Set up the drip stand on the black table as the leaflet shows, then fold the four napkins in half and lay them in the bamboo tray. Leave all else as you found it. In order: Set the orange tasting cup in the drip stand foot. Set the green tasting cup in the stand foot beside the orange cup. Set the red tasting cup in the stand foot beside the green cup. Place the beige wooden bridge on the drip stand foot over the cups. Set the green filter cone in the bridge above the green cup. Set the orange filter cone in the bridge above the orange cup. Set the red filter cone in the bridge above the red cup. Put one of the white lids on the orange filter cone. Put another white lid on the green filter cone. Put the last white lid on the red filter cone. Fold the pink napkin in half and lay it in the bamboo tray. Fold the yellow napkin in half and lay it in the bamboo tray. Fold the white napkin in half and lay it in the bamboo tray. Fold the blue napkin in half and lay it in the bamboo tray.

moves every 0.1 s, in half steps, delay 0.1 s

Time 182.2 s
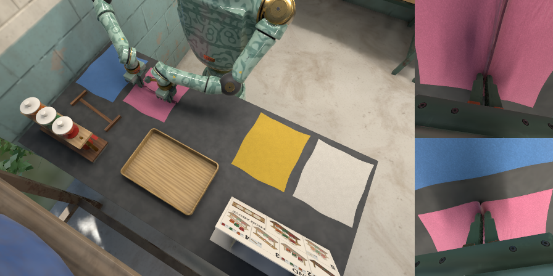C567 R407758433500600500548500588003e378675494 L446758411500600500548500588002e517706397

hold
L502506500
R498504502
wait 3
R498494502 L502494500
R498482502 L502482500
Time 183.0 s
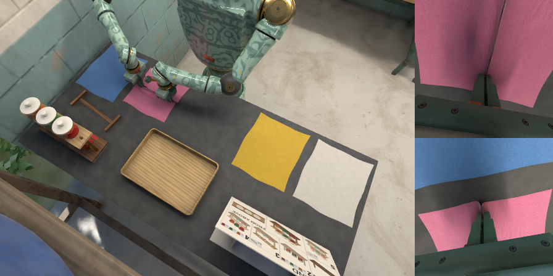C567 R407757433500600500548500588002e378675494 L446758411500600500548500588002e517706397

R500468500 L500468498
R500456500 L502458500
R500452502 L502452500
R500452500 L502452500
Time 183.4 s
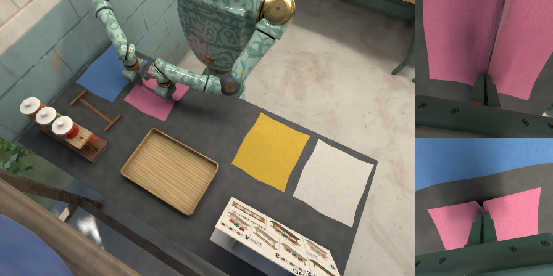C567 R407750433500600499548500588002e377671496 L446750411499600500548501588002e516703394

R500454500 L502452500
R500452502 L500452500
R500452502 L500452500
R500454502 L502452502500500498500
